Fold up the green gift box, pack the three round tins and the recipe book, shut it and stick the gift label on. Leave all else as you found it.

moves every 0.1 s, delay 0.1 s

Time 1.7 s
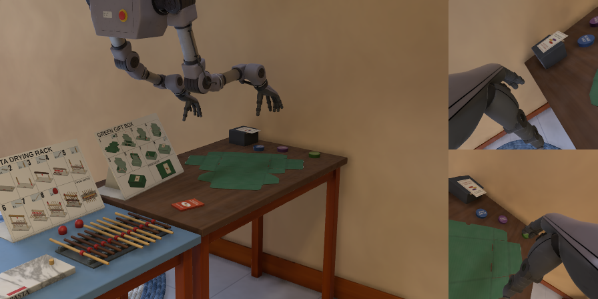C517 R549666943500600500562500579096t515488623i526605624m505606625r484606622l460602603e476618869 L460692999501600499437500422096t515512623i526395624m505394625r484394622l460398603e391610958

hold
Lt507496501i500497499m500499500
Lt537474501i501491496m500491499r500496499
Lt558443487i503475486m500478495r499486495l499495497
Lt552417467i504468477m500461482r497472485l498490493
Lt512410453i503471477m500464479r497469480l496483486
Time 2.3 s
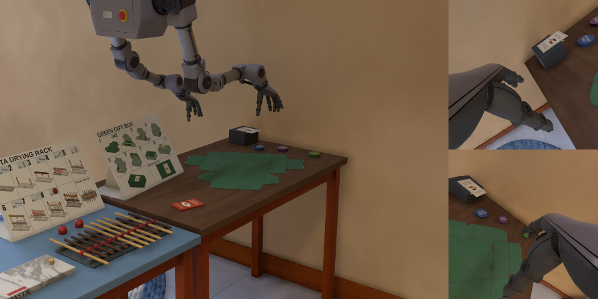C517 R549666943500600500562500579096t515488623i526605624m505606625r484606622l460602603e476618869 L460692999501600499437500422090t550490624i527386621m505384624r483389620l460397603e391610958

Lt487436463i502482482m500480487l496483484
Lt479467481i501493492m500491492r499488488l498490489
Lt486489495i500497496m500496496
Lt492495498l500500499
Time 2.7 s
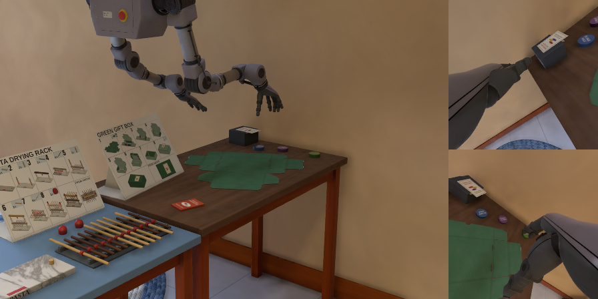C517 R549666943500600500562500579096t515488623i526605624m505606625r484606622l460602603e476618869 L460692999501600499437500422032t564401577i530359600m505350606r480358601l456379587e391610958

Rt507504501i500503499m500501500 Lt495497498l500500499
Rt537527501i501509496m500509499r500504499 Ll500500499
Rt558557487i503525486m500522495r499514495l499505497 Ll499497496
Rt552583467i504532477m500539482r497528485l498510493
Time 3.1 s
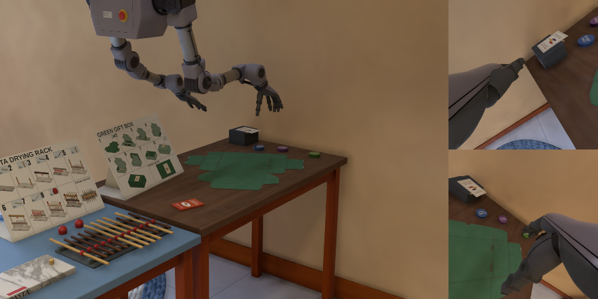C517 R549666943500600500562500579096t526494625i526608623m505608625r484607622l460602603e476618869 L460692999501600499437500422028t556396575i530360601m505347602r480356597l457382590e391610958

Rt512589453i503529477m500536479r497531480l496517486
Rt487564463i502518482l496517484
Rt479533481i501507492m500510491r499511490l498510489
Rt487511495i500503496r499505494
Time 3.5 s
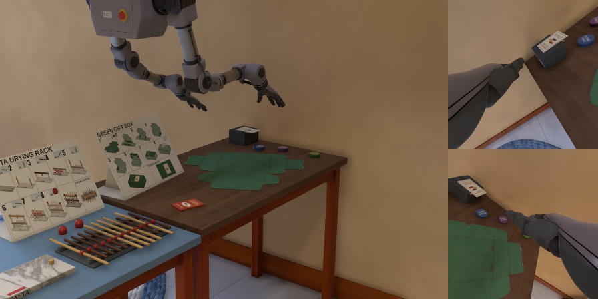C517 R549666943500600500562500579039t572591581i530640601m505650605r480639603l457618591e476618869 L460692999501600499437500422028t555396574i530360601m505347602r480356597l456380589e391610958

Rt492505498i500502497l500500499
R498502499500496501500t495503498r500502498l500500499
R496504498500490502500l500500499
R494505498500485502500l499503496
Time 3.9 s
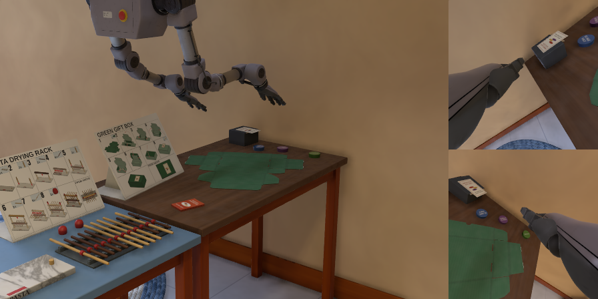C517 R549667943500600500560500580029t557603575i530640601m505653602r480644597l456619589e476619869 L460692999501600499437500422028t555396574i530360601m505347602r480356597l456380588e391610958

R493505498500483503500
R491505498500482503500
R491504498501482502500
R492502498503483502500
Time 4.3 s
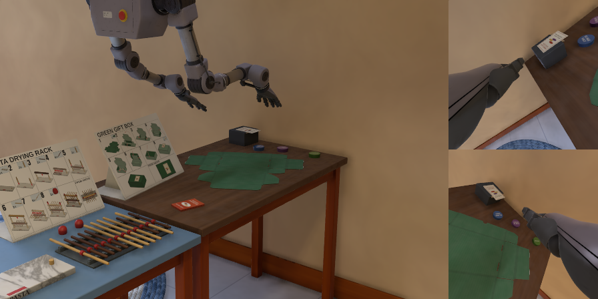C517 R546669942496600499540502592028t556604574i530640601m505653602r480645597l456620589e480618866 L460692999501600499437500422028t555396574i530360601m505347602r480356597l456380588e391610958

R492501499503484502500
R492500499504484501500
R491500500505483501500
R491499499505483501500
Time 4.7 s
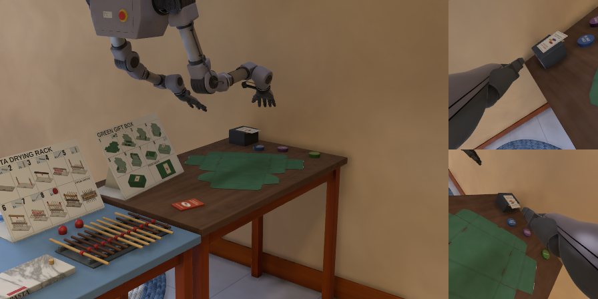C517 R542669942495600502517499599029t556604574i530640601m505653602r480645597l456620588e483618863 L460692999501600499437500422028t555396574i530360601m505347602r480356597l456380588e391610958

R492497500506483501500
R492495500507484500500
R492495500507485500500
R491494500508484499500
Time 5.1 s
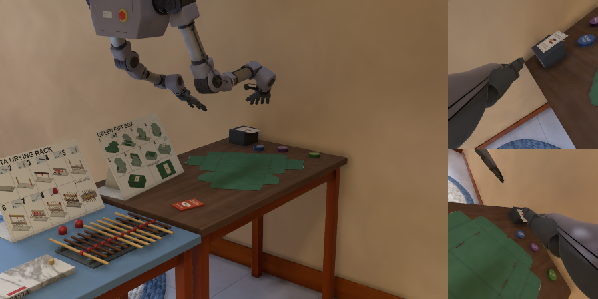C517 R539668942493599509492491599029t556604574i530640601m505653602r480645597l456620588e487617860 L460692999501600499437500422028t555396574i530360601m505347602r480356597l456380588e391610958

R492492501509484499500
R493492500508486499500
R494494500507489499500
R496496501505492500500
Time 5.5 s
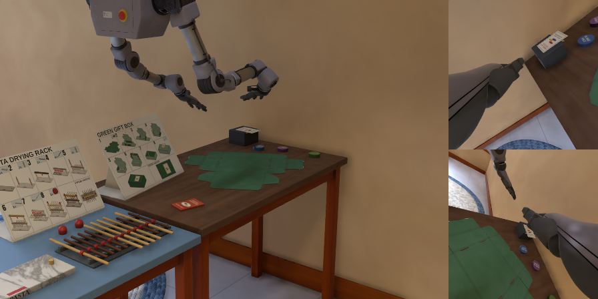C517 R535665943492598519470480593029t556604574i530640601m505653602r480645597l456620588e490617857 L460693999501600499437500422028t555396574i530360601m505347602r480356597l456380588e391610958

R498498500
hold
hold
hold
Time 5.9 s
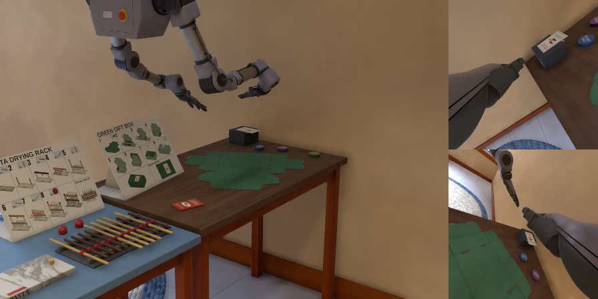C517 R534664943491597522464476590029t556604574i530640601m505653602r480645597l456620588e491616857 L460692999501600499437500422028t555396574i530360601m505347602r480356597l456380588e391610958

hold
L502498500501501499500
L505496500502502498500
L508493500503503497500
L510489500504504495500
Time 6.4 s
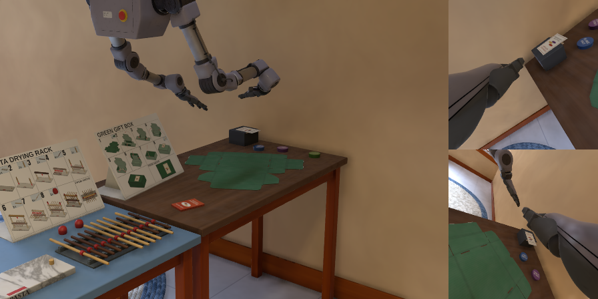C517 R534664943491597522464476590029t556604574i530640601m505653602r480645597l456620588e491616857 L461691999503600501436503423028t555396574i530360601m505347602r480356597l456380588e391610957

L512485501506505494500
L513483501507506493500r500500501
L515479503509506492500
L514475503511505491500l500500499
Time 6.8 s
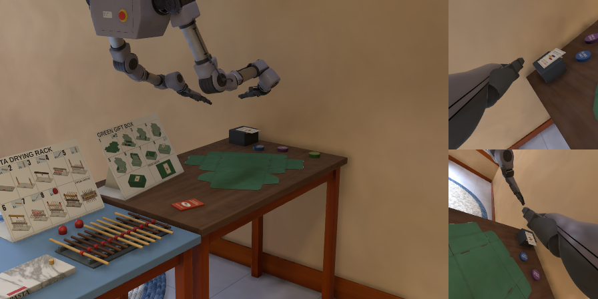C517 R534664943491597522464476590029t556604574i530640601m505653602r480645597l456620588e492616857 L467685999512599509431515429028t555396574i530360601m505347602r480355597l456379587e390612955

L513471505513504490500
L510468506514503490500
L506465508515502491500l499497496
L501463509516500492500r500500499
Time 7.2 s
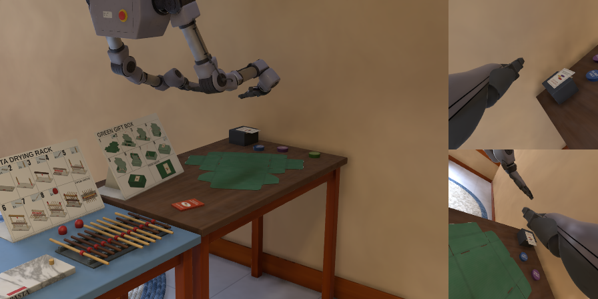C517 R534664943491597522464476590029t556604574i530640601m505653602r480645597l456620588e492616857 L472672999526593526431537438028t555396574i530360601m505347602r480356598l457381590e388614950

L495463510517498493500
L488463511517495494500
L480465512516492495500r500499500e493508479
L473467512515489497500e493508478
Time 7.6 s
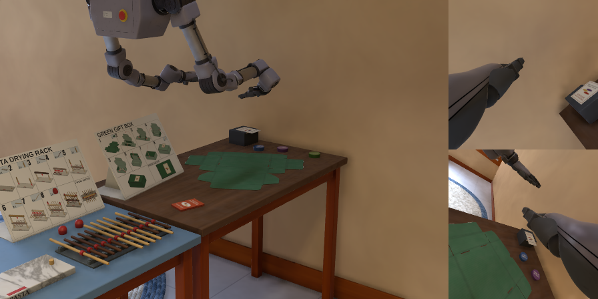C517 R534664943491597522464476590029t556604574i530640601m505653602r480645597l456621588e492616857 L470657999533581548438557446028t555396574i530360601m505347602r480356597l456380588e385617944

Rl500500499 L467474510512487499500e493506477
L460478508509485502500
L456487505505484504500
Rl499503496 L454497500500484506500i500497496
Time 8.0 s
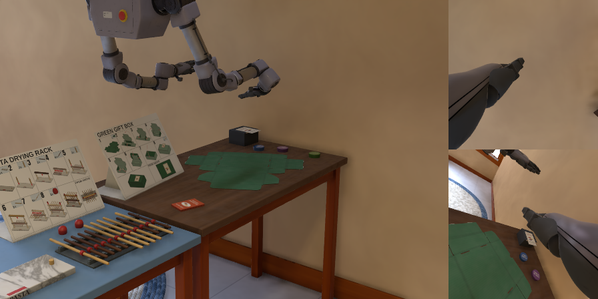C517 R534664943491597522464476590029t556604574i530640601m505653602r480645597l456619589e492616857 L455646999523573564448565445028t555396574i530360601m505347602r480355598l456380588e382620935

L453505495496486508500
L456514488492489509500
L460521482488492510500
L465527475485495511500
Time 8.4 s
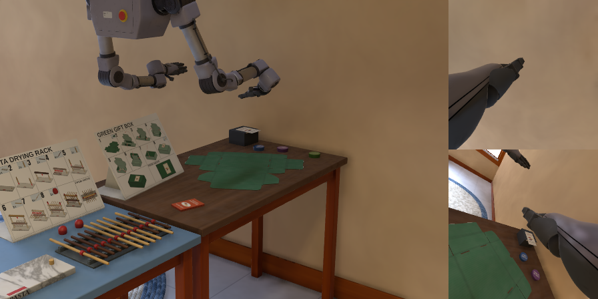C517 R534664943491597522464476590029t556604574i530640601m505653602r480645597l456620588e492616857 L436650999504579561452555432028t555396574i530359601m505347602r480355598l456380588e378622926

L473530467483500511500
L481531461481505510500
L489529456481510508500
L496526452481514506500
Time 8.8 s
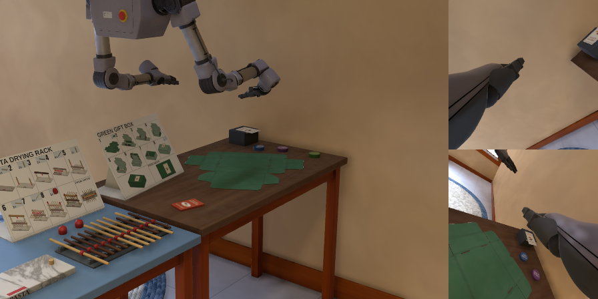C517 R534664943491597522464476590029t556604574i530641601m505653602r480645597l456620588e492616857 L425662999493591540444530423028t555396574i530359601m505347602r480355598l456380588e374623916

L503522450482518504500
L508517449484521502500
L511510450487522499500
L514505450488524497500
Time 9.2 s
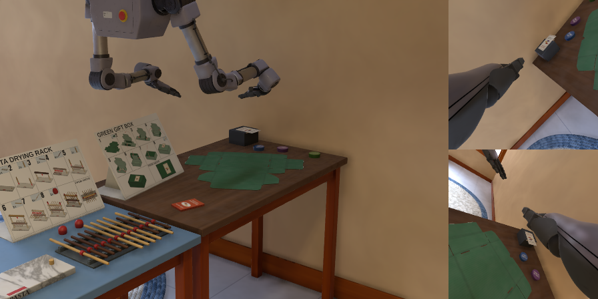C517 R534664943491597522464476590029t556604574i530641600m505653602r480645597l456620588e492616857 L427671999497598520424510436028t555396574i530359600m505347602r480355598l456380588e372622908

L515501453491524496500
L515497455493524494500
L514494459495522493500
L513491463496520492500
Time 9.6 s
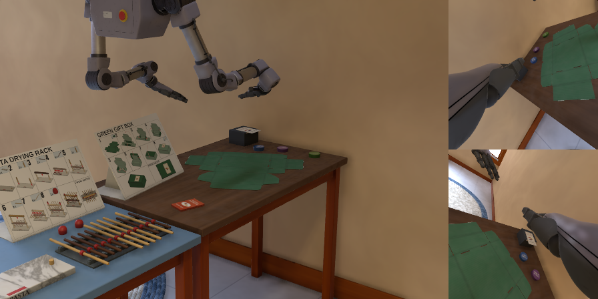C517 R534664943491597522464476590029t556604574i530641600m505653602r480645597l456620588e492616857 L433671981507599508407510464028t555396574i530359600m505347602r480355598l456380588e370621901

L513490468497518492500
L510490473498516493500
L509490478499513493500
L506492483500510494500
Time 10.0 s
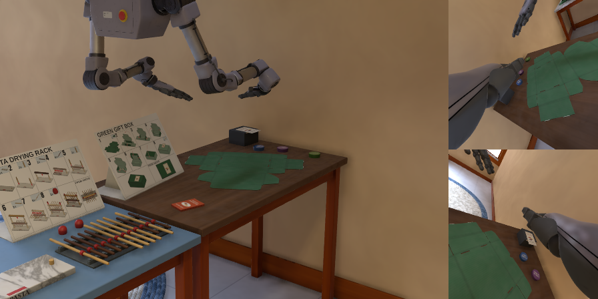C517 R534664943491597522464476590029t556604574i530641600m505653602r480645597l456620588e492616857 L439666968519598503403519488028t555396574i530359600m505347602r480355598l456380588e368620896

L504494488500507496500
L503497493500504498500
L502498497499502499500
hold
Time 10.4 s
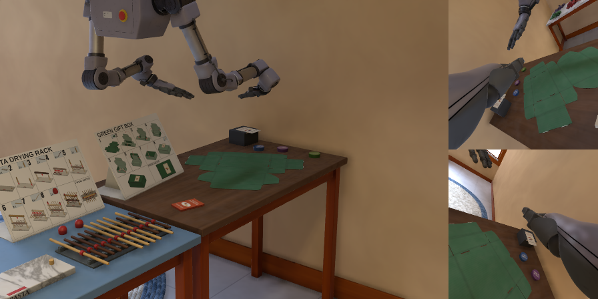C517 R534664943491597522464476590029t556604574i530641600m505653602r480645597l456620588e491616857 L441664963524597501403524497028t555396574i530359600m505347602r480355598l456379588e367620895

hold
hold
Ll500500499
B499498503
B498492508
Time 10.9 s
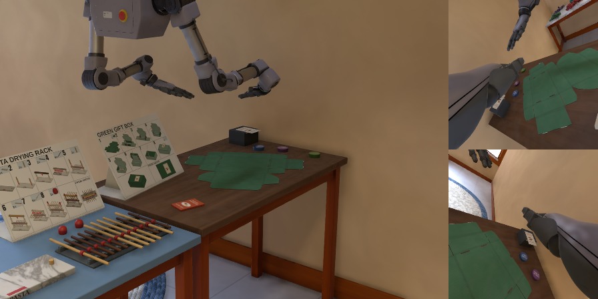C517 R534664943491597522464476590029t556604574i530641600m505653602r480645597l456620588e492616857 L441664963524597501403524497028t555396574i530359600m505347602r480355598l456380588e367620895

Ll499497496 B497485515
B496478522
B495472529
B493465536
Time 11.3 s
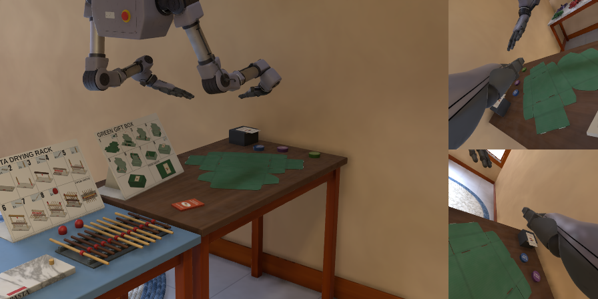C517 R535664944490597522461476589029t556604574i530641600m505653602r480645597l456621588e496616856 L441664961524597501403524493028t555396574i530359600m505347602r480355598l456381589e370620889

B492459541
B492454547
Rl500500499 B492449553
B491444558
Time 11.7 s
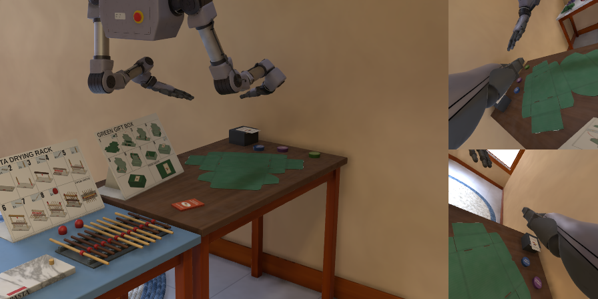C517 R537664945487597520451476584029t556604574i530641600m505653602r480645597l456621587e508616854 L442664951524597504405524482028t555396574i530359600m505347602r480355598l456380588e379620872

B490439562
Ri500502497l499503496 B489436565
B489431570
B489429573
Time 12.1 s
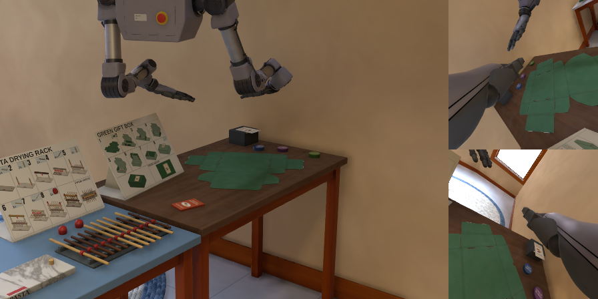C517 R540664949484597518437476574029t556604574i530641600m505653602r480645597l457619590e528616854 L445664938523597508409524466028t555396574i530359600m505347602r480355598l456380588e397620849

B489427575
B489425576
B489423578
B489424577
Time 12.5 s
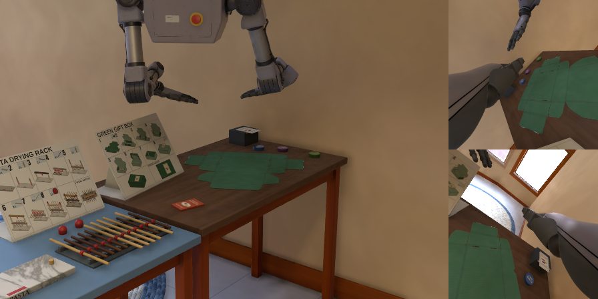C517 R542664954480597514422476558029t556604574i530640601m505653602r480645597l456620588e551616858 L452664922520597513419524447028t555396574i530359600m505347602r480355598l456380588e425620826

B489425577
B489425577
L501501500 B489428574
B489429573
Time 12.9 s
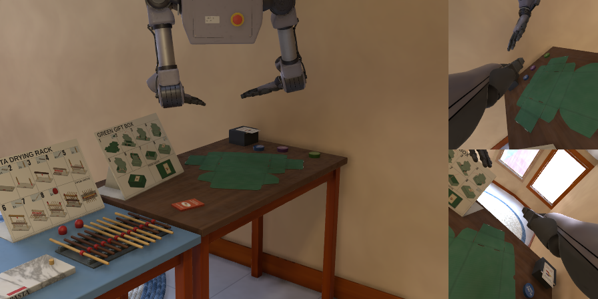C517 R545664959478597509411476540029t556604574i530640601m505653602r480645597l456620588e574616868 L464664909517597517432524430028t555396574i530359600m505347602r480355598l456380588e458620808

B489433569
B490435566
B490440561
B491445557
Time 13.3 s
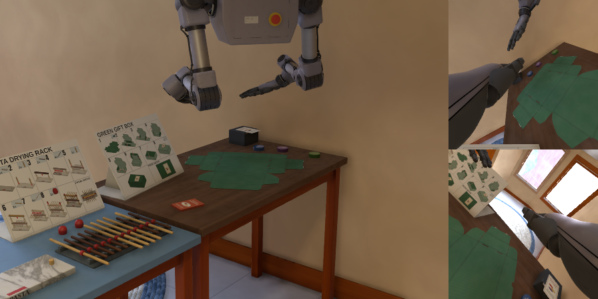C517 R546664964477597505405476521029t556604574i530640601m505653602r480645597l456620588e592616881 L476664898513597520448524418028t555396574i530359600m505347602r480355598l456380588e491620799

R499500500 B491449553
B492455546
B492460541
B494467534
